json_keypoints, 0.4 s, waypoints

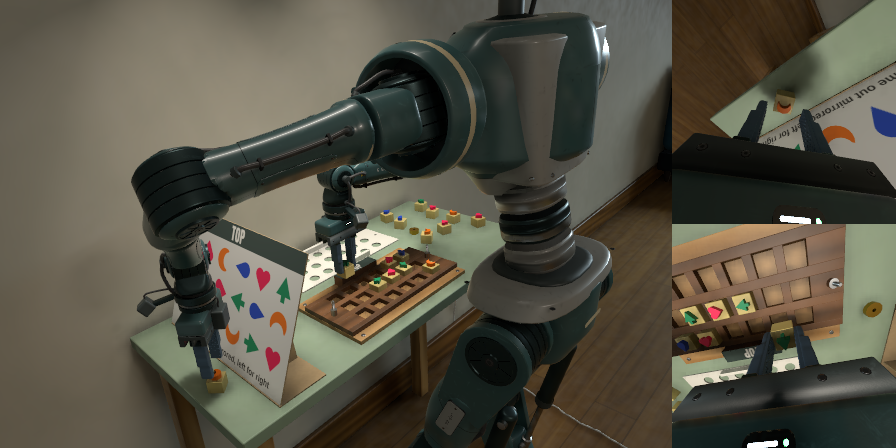R 362 77 92, -1 0 -100, 1 100 0, 28. L 348 441 61, 0 0 -100, 67 -75 0, 46. Base. Camera -373 764 628, 68 -62 -40, -70 -71 -9
{"right": {"points": [363.0, 77.9, 212.5, 362.0, 53.3, 92.5, 362.5, 101.6, 92.4]}, "left": {"points": [347.5, 440.4, 181.0, 369.7, 416.1, 60.9, 325.5, 465.5, 61.1]}, "base": [0.0, 0.0, 0.000]}

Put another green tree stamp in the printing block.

{"right": {"points": [365.5, 114.7, 180.8, 365.5, 91.8, 60.8, 366.3, 138.1, 60.9]}, "left": {"points": [347.4, 440.5, 181.0, 369.6, 416.1, 61.0, 325.4, 465.5, 61.0]}}
